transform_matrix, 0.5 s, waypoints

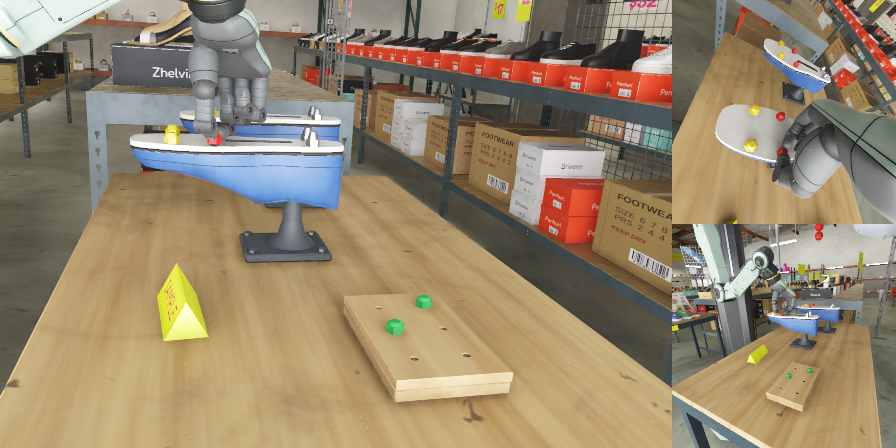R 211 395 162, 9 -11 -99, -65 75 -14, 2, tips 22 41 129, 24 71 131, 8 52 89, -13 48 79. Base. Camera 932 64 297, -77 56 -29, 57 82 6
matrix: -0.754 -0.650 0.094 0.211 -0.657 0.746 -0.106 0.395 -0.001 -0.142 -0.990 0.162; gripper: 0.002; thumb: 0.022 0.041 0.129; index: 0.024 0.071 0.131; middle: 0.008 0.052 0.089; ring: -0.013 0.048 0.079
base: 0.000 0.000 0.000

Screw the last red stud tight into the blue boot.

matrix: -0.999 0.050 -0.005 0.212 0.050 0.989 -0.138 0.391 -0.002 -0.138 -0.990 0.162; gripper: 0.000; thumb: 0.023 0.049 0.124; index: 0.026 0.061 0.125; middle: 0.008 0.052 0.085; ring: -0.013 0.048 0.075
